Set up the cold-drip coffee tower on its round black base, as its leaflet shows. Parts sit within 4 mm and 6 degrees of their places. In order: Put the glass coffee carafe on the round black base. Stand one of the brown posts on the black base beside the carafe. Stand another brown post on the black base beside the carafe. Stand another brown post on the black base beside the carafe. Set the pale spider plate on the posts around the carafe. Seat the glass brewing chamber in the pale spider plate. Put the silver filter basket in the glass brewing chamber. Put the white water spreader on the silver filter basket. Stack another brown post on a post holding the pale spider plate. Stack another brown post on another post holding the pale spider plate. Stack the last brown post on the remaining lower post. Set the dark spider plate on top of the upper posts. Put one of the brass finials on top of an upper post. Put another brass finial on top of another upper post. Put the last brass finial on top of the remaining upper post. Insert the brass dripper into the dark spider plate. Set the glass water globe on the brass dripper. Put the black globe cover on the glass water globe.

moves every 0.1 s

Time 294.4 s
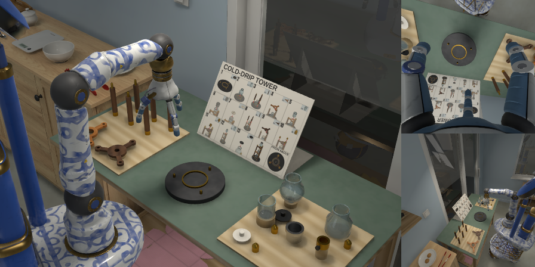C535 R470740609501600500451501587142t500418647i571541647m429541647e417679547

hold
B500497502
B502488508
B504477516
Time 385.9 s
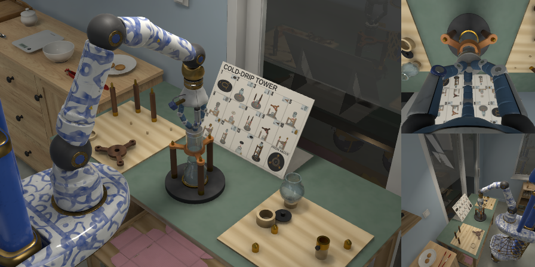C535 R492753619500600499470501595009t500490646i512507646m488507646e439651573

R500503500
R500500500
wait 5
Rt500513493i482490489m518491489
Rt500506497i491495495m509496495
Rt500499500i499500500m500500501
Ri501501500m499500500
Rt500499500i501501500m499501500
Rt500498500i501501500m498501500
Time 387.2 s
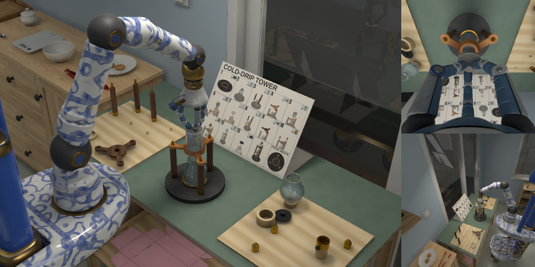C535 R492753619500600499470501596014t500487646i514508646m486508646e439651573

Rt500497500i502501500m498502500
Rm497502500
Rt500498500i502501500
hold
Ri502501500
R500497500t500492500i506503500m495503500
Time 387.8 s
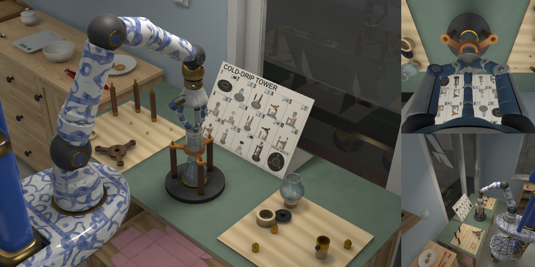C535 R492753619500600499470501596018t500485646i516509646m484509646e439651573

R500492500t500491500i505503500m494503500
R500484500t500494500i502501500m497502500
R500478500t500499500i499499500m500500501
R500479500t500501500
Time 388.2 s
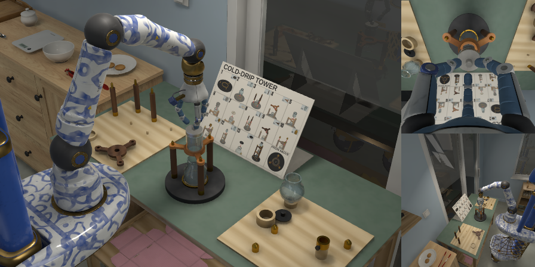C535 R492748619500600499470501596030t500477646i520511646m480511646e437650571

R500485500
R500492500
R500497500
Rm501500500
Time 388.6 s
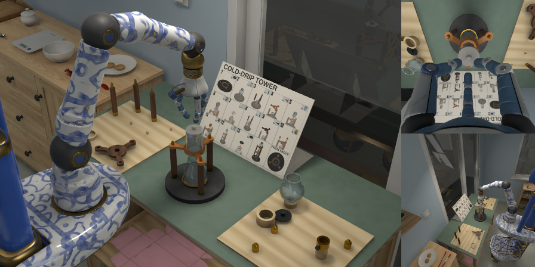C535 R492743619500600499470501596027t500478646i519510646m481511647e436649570

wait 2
B500502500
B500508500
B500516500
B499524500
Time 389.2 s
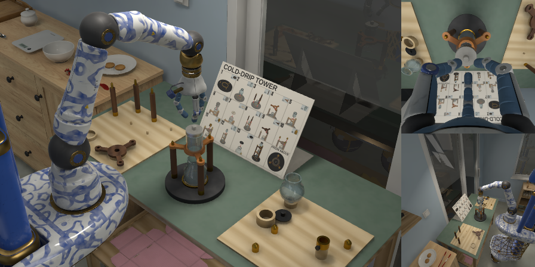C535 R491743620500600499470501596027t500478646i519510646m482511647e433649572

B499532500
B499538500
B499544500
B499548500
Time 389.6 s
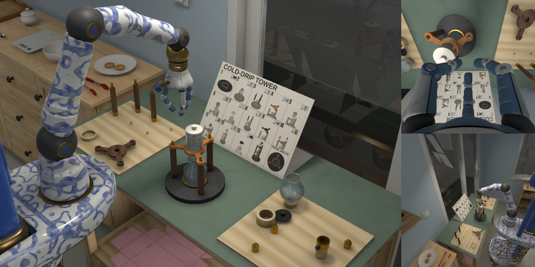C535 R478743631500600499470501596027t500478646i519510646m482511647e422649583

B499551500
B498552500
B498553500
B499552500
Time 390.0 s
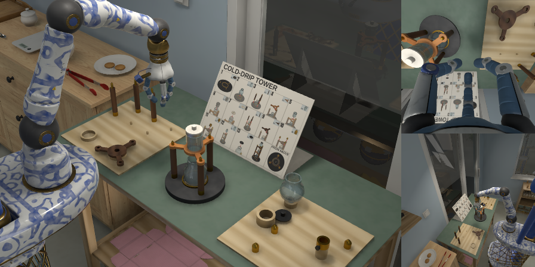C535 R462743645500600499470501596027t500478646i519510646m482511647e406649597

B499549500
B499544500
B499539500
B499534500
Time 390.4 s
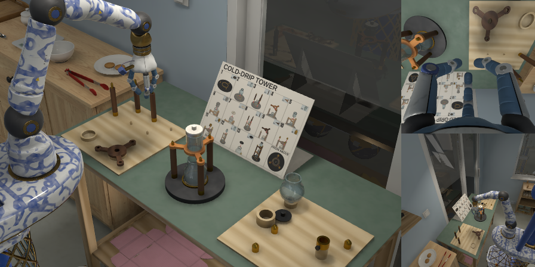C535 R449743656500600499470501596027t500478646i519510646m482511647e392649609

B499526500
B499517500
B500510500
hold
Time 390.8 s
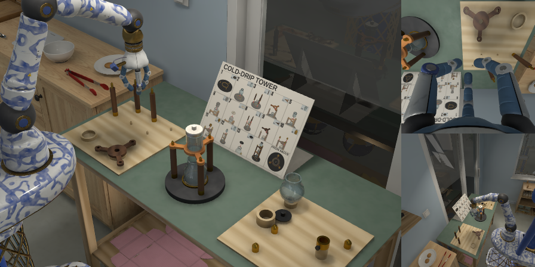C535 R442743663500600499470501596027t500478646i519510646m482511647e385649615

hold
hold
hold
hold
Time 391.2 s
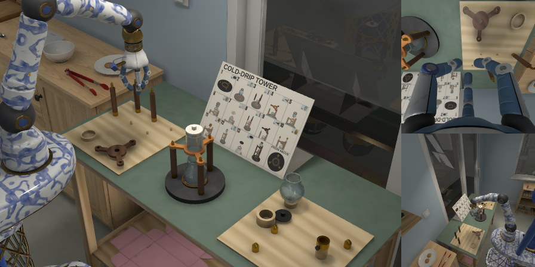C535 R442743663500600499470501596027t500478646i519510646m482511647e385649615

hold
R501502507t500496501i504502501m496502500
R502506516
R503512530t500497500i503502500
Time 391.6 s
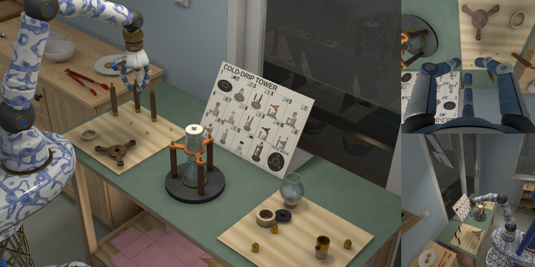C535 R442744666500600499470501596033t500475647i521512647m479512647e387650617

R505516541
R505519549
R506521552501500500500
R506522553
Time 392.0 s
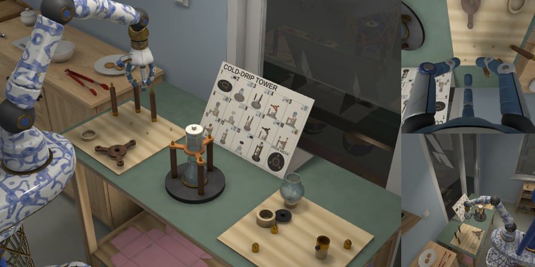C535 R444752685500600498470502596035t500474646i522513646m478513647e395659630

R506523552
R506524553
R506524552
R505523545
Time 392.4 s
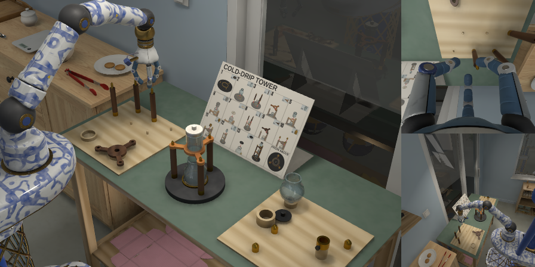C535 R446762707500600498470502596036t500474646i522513646m478513647e402674645

R504521537502500499500
R503516525
R502511514
R501506506
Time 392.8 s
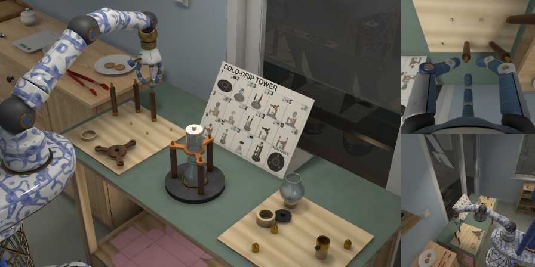C535 R447769718500600499470501596036t500474646i522513646m478513647e404686653

R501502502501500500500
hold
hold
hold
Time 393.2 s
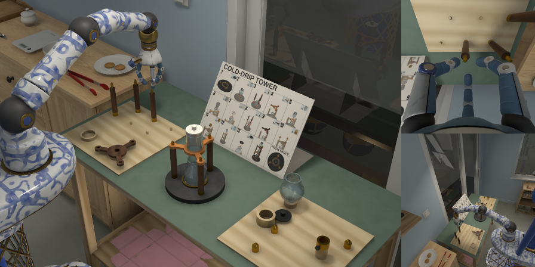C535 R448769719500600500470500596036t500474646i522513646m478513647e404687654

R500505498
R501512496
R502521495
R502527494
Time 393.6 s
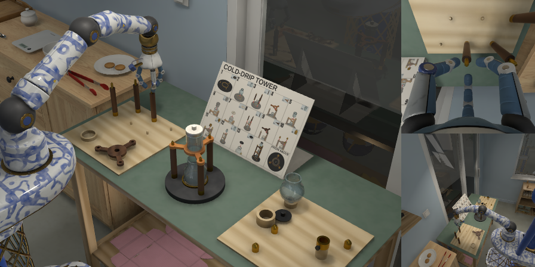C535 R448774718500600500470500596036t500474646i522513646m478513647e405687653

R501529495
R501527498
R501523500
R500518500t500502500i498499500m503498499
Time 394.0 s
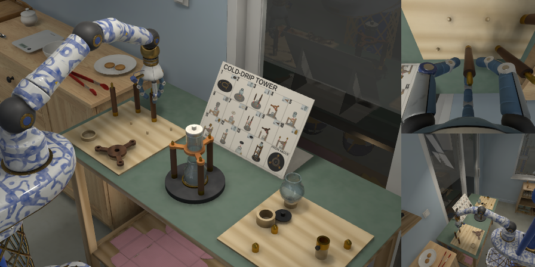C535 R448784717500600500470500595036t500474646i522513646m478513647e407692655

R500512499t500505500i496498500m505497499
R500507499m505497500
Rt500505500i496498500m504498500
R500501500t500504500i496498500m504498500
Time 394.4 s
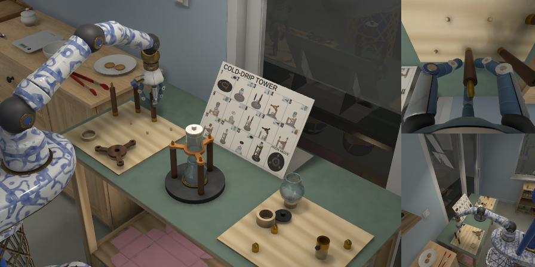C535 R448789717500600500470500595027t500479646i519511646m482510646e407693655

Rt500504500i496498500m504497500
Rt500504500i496498500m504498500
Rt500505500i500500501m500499500
Rt500503499i495497498m505497498
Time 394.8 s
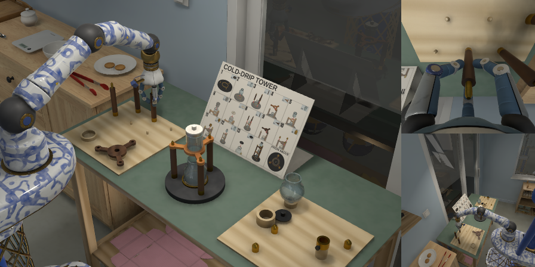C535 R448789717500600500470500595019t500483647i516509647m485509647e407693655

Rt500508496i487492493m513493493
Rt500513492i480488487m520489487
R500498500t500515492i479488487m520489487
R500492500t500514492
